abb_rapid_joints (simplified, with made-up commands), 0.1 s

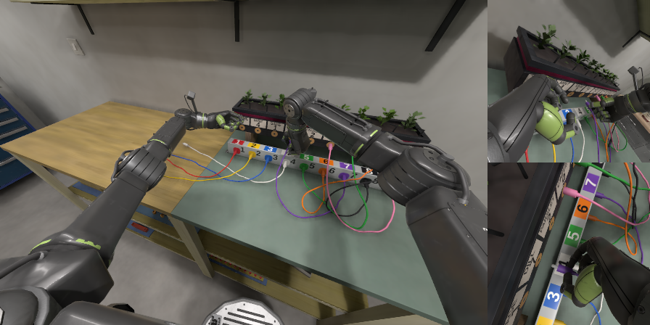R joints 89 9 -81 59 68 -93 163, 651 -53 114, 47 42 -78, -19 -81 -55, 2, tips 17 35 106, 19 58 108, 7 45 63, -10 43 56, -22 41 51. L joints 74 21 -45 24 129 -77 -6, 657 139 176, -34 -91 -21, -94 35 -1, 9, tips 18 -30 106, 18 -64 108, 6 -43 74, -10 -40 66, -21 -39 59. Torso joints 389. Base. Camera 107 17 504, 72 14 -68, 20 -98 0
T_ROB_R: MoveAbsJ [89.3,9.4,-81.1,58.8,67.5,-93.4,163.0], v10, fine, tool0;
T_ROB_R: g_MoveTo 1.8;
T_ROB_R: Set_thumb [17.5,34.5,106.2];
T_ROB_R: Set_index [18.5,58.1,107.8];
T_ROB_R: Set_middle [6.7,44.6,62.9];
T_ROB_R: Set_ring [-10.4,42.7,56.0];
T_ROB_R: Set_little [-21.6,41.4,51.3];
T_ROB_L: MoveAbsJ [73.6,21.3,-44.7,23.7,128.8,-77.1,-5.9], v10, fine, tool0;
T_ROB_L: g_MoveTo 9.1;
T_ROB_L: Set_thumb [18.0,-29.8,105.9];
T_ROB_L: Set_index [17.5,-64.3,107.9];
T_ROB_L: Set_middle [5.9,-43.5,74.0];
T_ROB_L: Set_ring [-9.9,-39.9,66.2];
T_ROB_L: Set_little [-21.3,-38.8,59.3];
Set_torso [389.5];
Set_base [0.0,0.0,0.0];

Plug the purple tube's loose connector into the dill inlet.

T_ROB_R: MoveAbsJ [89.0,9.5,-81.2,58.6,67.2,-93.0,162.8], v50, fine, tool0;
T_ROB_R: g_MoveTo 0.0;
T_ROB_R: Set_thumb [17.9,39.5,104.1];
T_ROB_R: Set_index [19.6,52.3,104.8];
T_ROB_R: Set_middle [6.7,44.4,63.0];
T_ROB_R: Set_ring [-10.7,43.1,55.7];
T_ROB_R: Set_little [-20.9,40.4,52.0];
T_ROB_L: MoveAbsJ [73.6,21.4,-44.7,23.8,128.8,-77.1,-5.8], v10, fine, tool0;
T_ROB_L: g_MoveTo 9.5;
T_ROB_L: Set_index [17.3,-64.1,107.8];
T_ROB_L: Set_middle [5.8,-43.5,74.0];
T_ROB_L: Set_ring [-9.9,-39.8,66.2];
T_ROB_L: Set_little [-21.0,-38.8,59.3];
Set_base [0.1,0.0,0.0];
